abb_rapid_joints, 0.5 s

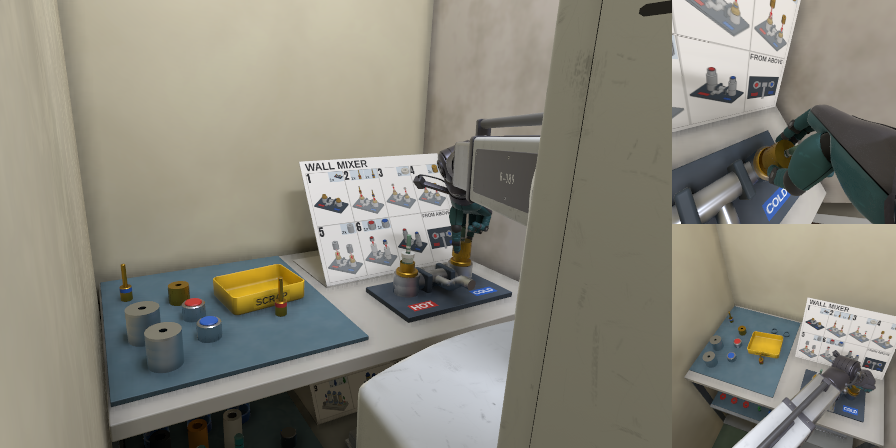R joints 24 84 101 -23 -55 41, 652 -315 100, -1 1 -100, 56 -83 -1, 32, tips 16 24 122, 24 69 123, 6 72 123, -8 29 71, -16 30 61. Torso joints 699. Base. Camera -147 353 433, 88 -39 -28, -40 -92 2
MoveAbsJ [23.6,84.3,101.4,-23.3,-54.9,41.0], vmax, fine, tool0;
g_MoveTo 32.1;
Set_thumb [15.8,23.5,121.9];
Set_index [24.4,69.4,123.1];
Set_middle [6.3,71.8,123.2];
Set_ring [-8.0,29.0,70.7];
Set_little [-16.1,29.9,61.1];
Set_torso [698.9];
Set_base [0.0,0.0,0.0];

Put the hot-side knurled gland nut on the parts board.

MoveAbsJ [34.3,84.5,116.5,25.8,-56.7,-46.3], vmax, fine, tool0;
g_MoveTo 17.5;
Set_thumb [15.6,39.5,117.6];
Set_index [22.9,59.9,121.9];
Set_middle [6.1,62.8,120.8];
Set_ring [-7.8,28.1,63.9];
Set_little [-16.3,30.7,57.8];
